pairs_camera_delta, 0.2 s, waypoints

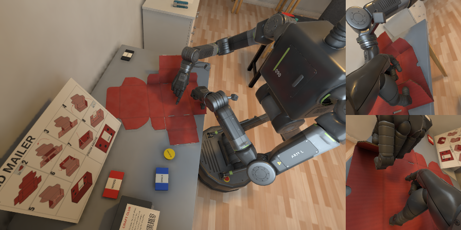R 43 -111 962, -11 55 83, -36 76 -55, 73, tips 15 -13 122, 15 106 124, 6 44 74, -10 40 66, -21 39 59. L 139 -75 903, -14 39 91, 21 91 -36, 26, tips 16 -19 107, 16 -75 108, 6 -43 75, -10 -40 66, -21 -39 60. Base. Camera 1503, 10 -55 -83

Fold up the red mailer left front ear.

R: position x=+1 y=+7 z=+9 rotation rx=-0.4 ry=+0.2 rz=-0.2 grip=-15 thumb thumb_x=+1 thumb_y=+6 thumb_z=+2 index index_x=+0 index_y=+4 index_z=-2 middle middle_x=+0 middle_y=+0 middle_z=+0 ring ring_x=+0 ring_y=+0 ring_z=+0 little little_x=+0 little_y=+0 little_z=-1 | L: position x=-8 y=-9 z=+42 rotation rx=-2.7 ry=+0.3 rz=-0.5 grip=-1 thumb thumb_x=+0 thumb_y=-1 thumb_z=+0 index index_x=+0 index_y=-1 index_z=+0 middle middle_x=+0 middle_y=-1 middle_z=+0 ring ring_x=+0 ring_y=-1 ring_z=+0 little little_x=+0 little_y=+0 little_z=+0 | base forward=+0 left=+0 turn_left=+0.0
